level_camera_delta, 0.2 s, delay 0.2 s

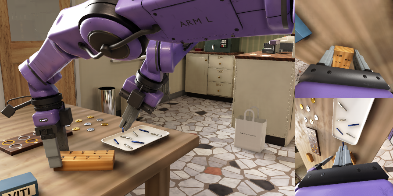R -56 238 715, -43 88 22, 84 48 -26, 3. L -215 296 640, 13 99 1, -3 0 100, 59. Camera 322, 0 23 97, 100 0 0

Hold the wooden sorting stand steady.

R470497464460539518502 L500500500500500500490
